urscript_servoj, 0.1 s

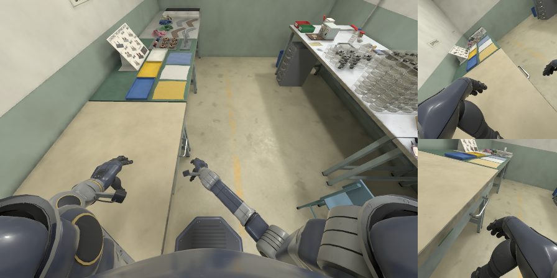R joints -52 5 11 72 -16 -32 60, 421 97 759, 2 45 -89, 100 -1 2, 88, tips 15 -5 125, 21 101 125, 4 96 127, -13 97 123, -28 96 107. L joints 28 -21 26 141 40 -84 -35, 296 315 1002, 17 1 -99, -98 -7 -17, 96, tips 15 12 123, 21 -106 124, 4 -106 125, -13 -107 122, -28 -104 102. Torso joints 668. Base. Head 0 54. Camera 104 0 1519, 58 0 -81, 0 -100 0
servoj([-0.9084, 0.0811, 0.1926, 1.2492, -0.2849, -0.5619, 1.0559]) # right
rq_move(21) # right
set_thumb([0.015, -0.005, 0.125]) # right
set_index([0.021, 0.101, 0.125]) # right
set_middle([0.004, 0.096, 0.127]) # right
set_ring([-0.013, 0.097, 0.123]) # right
set_little([-0.028, 0.096, 0.107]) # right
servoj([0.4809, -0.3681, 0.4464, 2.4535, 0.6995, -1.4584, -0.6129]) # left
rq_move(0) # left
set_thumb([0.015, 0.012, 0.123]) # left
set_index([0.021, -0.106, 0.124]) # left
set_middle([0.004, -0.106, 0.125]) # left
set_ring([-0.013, -0.107, 0.122]) # left
set_little([-0.028, -0.104, 0.102]) # left
set_torso([0.668])
set_base([0.000, 0.000, 0.0000])
set_head([-0.0003, 0.9501])

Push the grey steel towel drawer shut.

servoj([-0.9000, -0.0102, 0.1875, 1.4365, -0.2866, -0.6892, 1.0015]) # right
rq_move(0) # right
set_thumb([0.015, -0.012, 0.123]) # right
set_index([0.021, 0.106, 0.124]) # right
set_middle([0.004, 0.106, 0.125]) # right
set_ring([-0.013, 0.107, 0.122]) # right
set_little([-0.027, 0.103, 0.103]) # right
servoj([0.4805, -0.3685, 0.4456, 2.4539, 0.6987, -1.4576, -0.6125]) # left
set_index([0.021, -0.107, 0.124]) # left
set_little([-0.028, -0.105, 0.102]) # left
set_base([0.000, 0.000, 0.0003])
set_head([0.0017, 0.9501])
